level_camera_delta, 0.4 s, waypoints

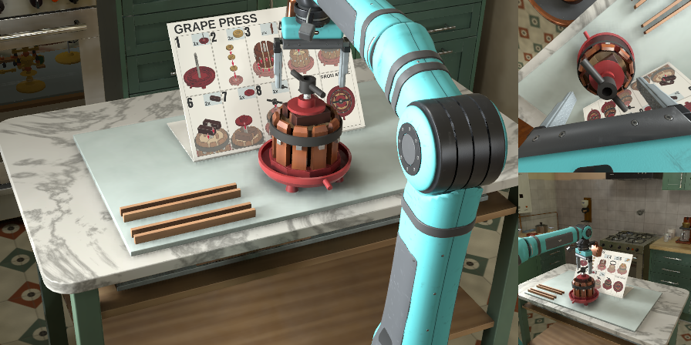R 103 701 1501, 0 100 0, -100 0 -5, 110. Camera 914, 0 52 86, 100 -1 0

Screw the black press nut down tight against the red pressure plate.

R551500537500500500500
